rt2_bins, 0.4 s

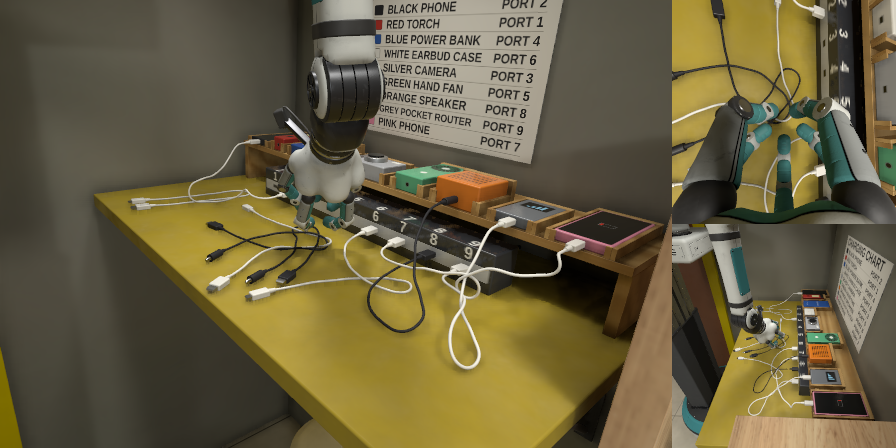R 459 -139 75, 32 56 -77, 71 -67 -19, 33, tips 0 -24 146, 23 -8 146, 14 20 146, -14 20 146, -23 -7 146. Base. Camera 27 -681 300, 62 71 -34, 77 -64 5

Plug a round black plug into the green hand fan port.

0 116 134 128 129 129 186 202 128 128 128 128 128 128 128 128 128 128 128 128 128 128 128 128 128 128
